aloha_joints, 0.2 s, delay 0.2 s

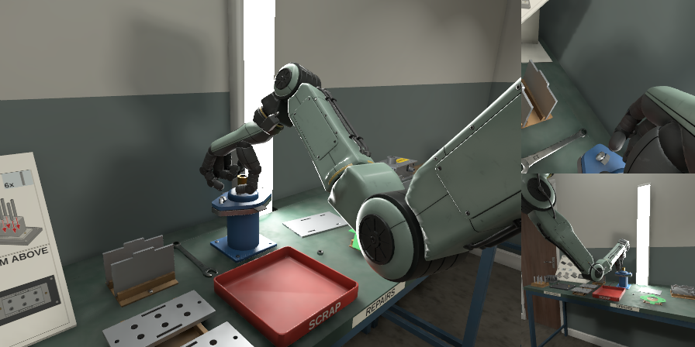R joints -2 34 90 28 -93 -37, 720 139 151, 4 4 -100, 66 75 6, 15, tips 22 32 129, 23 80 130, 8 52 89, -14 48 80. Torso joints 667. Base. Camera 54 292 396, 91 -30 -28, -32 -95 0
[-0.043, 0.595, 1.563, 0.484, -1.620, -0.642, 0.13, 0.022, 0.032, 0.129, 0.023, 0.080, 0.130, 0.008, 0.052, 0.089, -0.014, 0.048, 0.080, 0.667, 0.000, 0.000, 0.000]

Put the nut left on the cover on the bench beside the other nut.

[-0.098, 0.563, 1.610, 0.345, -1.542, -0.608, 0.10, 0.022, 0.034, 0.130, 0.023, 0.078, 0.130, 0.008, 0.052, 0.090, -0.013, 0.048, 0.080, 0.667, 0.000, 0.000, 0.000]
